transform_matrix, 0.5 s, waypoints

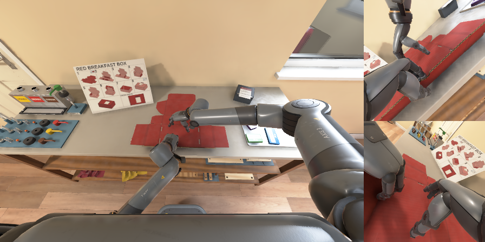R 568 16 44, 0 1 -100, 40 91 1, 95, tips 17 -11 122, 29 106 123, 6 94 126, -18 107 121. L 449 41 25, 12 -2 -99, -97 19 -12, 13, tips 17 -32 123, 25 -60 125, 6 -63 124, -14 -59 121. Base. Head 0 52. Camera 126 0 669, 62 0 -79, 0 -100 0
right matrix: -0.915 0.404 0.001 0.568 0.404 0.915 0.006 0.016 0.001 0.005 -1.000 0.044; gripper: 0.095; thumb: 0.017 -0.011 0.122; index: 0.029 0.106 0.123; middle: 0.006 0.094 0.126; ring: -0.018 0.107 0.121
left matrix: -0.191 -0.974 0.118 0.449 -0.982 0.190 -0.020 0.041 -0.003 -0.120 -0.993 0.025; gripper: 0.013; thumb: 0.017 -0.032 0.123; index: 0.025 -0.060 0.125; middle: 0.006 -0.063 0.124; ring: -0.014 -0.059 0.121
base: 0.000 0.000 0.000
head: -0.002 0.907

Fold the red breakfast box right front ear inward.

right matrix: -0.777 0.621 0.103 0.547 0.628 0.774 0.080 -0.026 -0.029 0.127 -0.991 0.087; gripper: 0.090; thumb: 0.017 -0.005 0.123; index: 0.029 0.098 0.124; middle: 0.006 0.099 0.124; ring: -0.018 0.100 0.121
left matrix: -0.192 -0.975 0.113 0.450 -0.981 0.191 -0.017 0.043 -0.005 -0.115 -0.993 0.021; gripper: 0.009; thumb: 0.017 -0.031 0.123; index: 0.025 -0.059 0.124; middle: 0.006 -0.053 0.125; ring: -0.013 -0.051 0.121
